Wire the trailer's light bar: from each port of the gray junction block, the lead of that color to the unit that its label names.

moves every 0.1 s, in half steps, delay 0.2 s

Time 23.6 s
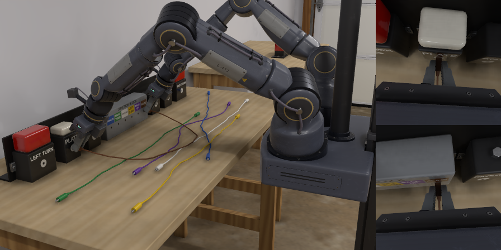C519 R458627647451584524544500590012e547527631 L413627554450583524544500590012e493533501

hold
L502500501
hold
hold
hold
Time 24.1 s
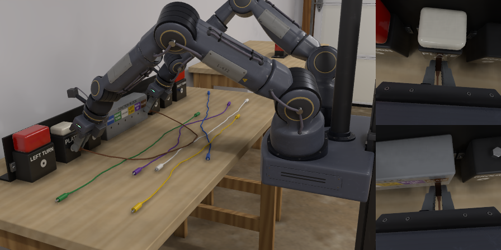C519 R458627647452584524544500590012e547527631 L413627555451584524544500590022e493533501

hold
R502498501
hold
hold
hold
R506494499 L507486498
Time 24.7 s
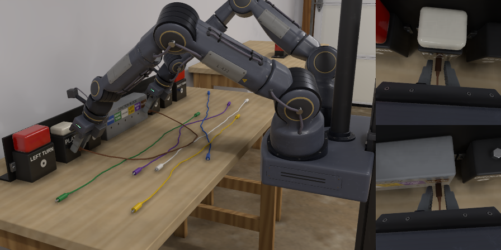C519 R458627647452584524544500590023e547527631 L413628555451584524544500590023e493533501

R510486497 L516474495
R518474496 L533460492502498501500
R525464496 L548456493501494498500
R532462506500504500500 L554466497501482498500e540442529
R539468521500510500500 L557480500500470497500
R543480543500518500500 L562492506501462498500
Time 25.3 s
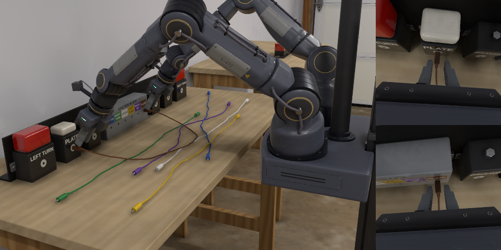C519 R461621646451584524544500590023e552522631 L420620553451584523541499591023e500523501

R543492556500524500500 L565498506501462498500
R544498565500526500500e510490497 L568500505500462497500
R547500569502526501500 L569502503501460496500
R547502569502526501500 L569502503502460497500
R547502569500526500500 L568502505501460498500
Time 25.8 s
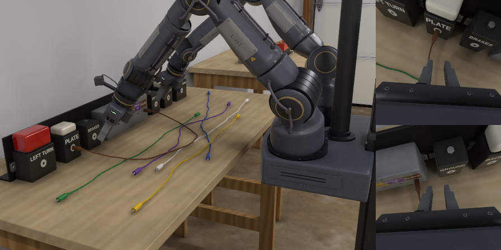C519 R472618659457584532560500580023e557517631 L436619554447585506509498600023e512511519

R547502569500526500500 L570502506500460497500
R546502566500524500500 L570502506500462497500
R546502566502524501500 L569502503502462497500
R547502569502526501500 L571502505502462497500
R545500567500526500500 L571502505501462496500
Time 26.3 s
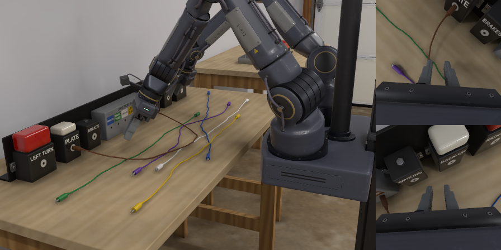C519 R484619677465584542576500565023e560516634 L454619555450586489474498597023e520507529

R546500566500526500500 L570504506500462497500
R548500567501526498500 L572504506501462498500
R546502566503526500500 L572502506501462498500
R546502566502526501500e498512513 L572502506501462496500
R547502564500526500500e498512516 L571502507501462496500
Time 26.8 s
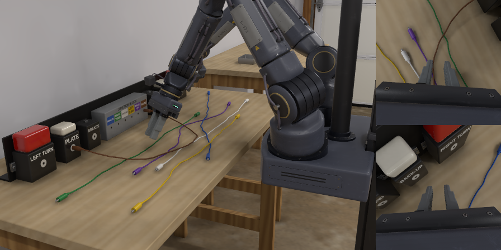C519 R496620695476584549589500545023e561518639 L472620557458587474443497582023e526506535

R548500567500526500500 L572502506501462496500
R546500566502524501500 L571502507501462498500
R548502567502526501500 L574502507502460497500
R547502564500526500500 L574502507502462497500
R546502563501526498500 L572502506501462496500
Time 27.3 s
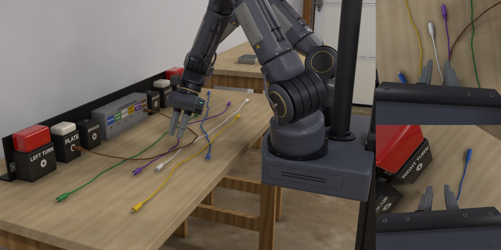C519 R509621714488583554598500521023e562521644 L493621559473588462416498555023e531506540

R544500559503524500500 L571502505500462497500
R537500552502520501500 L567502507501464498500
R531500540500516500500 L560502506502468497500
R521500525500512500500 L546502504502476497500
R514498515 L529500501501486498500
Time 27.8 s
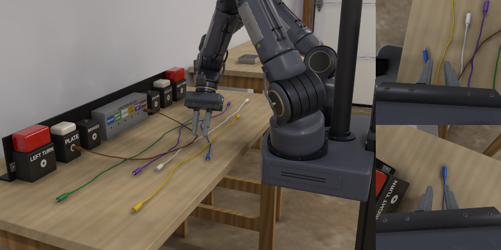C519 R518621728498583556600500503023e563526651 L509621561486589456404499528023e534505544

L513500499500494500500
R504496501500502500500
L501500498
R500498497
hold
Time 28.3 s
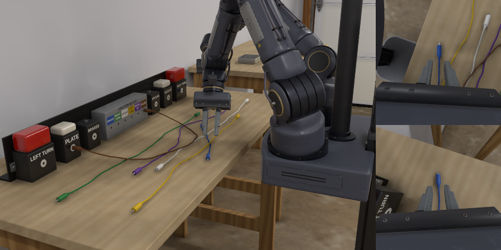C519 R521621731501583555600500498023e564527652 L514622562491589456402500519023e535506545

hold
R500496497 L498498496
R499496494 L499500494
hold
hold
hold
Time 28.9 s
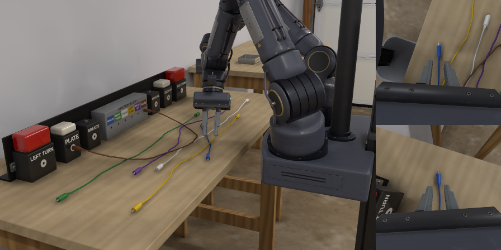C519 R520621731501583556600500498023e563526652 L514622561491589456402500519023e535505544

R501506506 L500508490500496500500
R501516516 L497518480500494500500
R502532528 L495532469500492500500
R502542534503502500500 L493542462500490500500
R504544532 L495544466500490500500
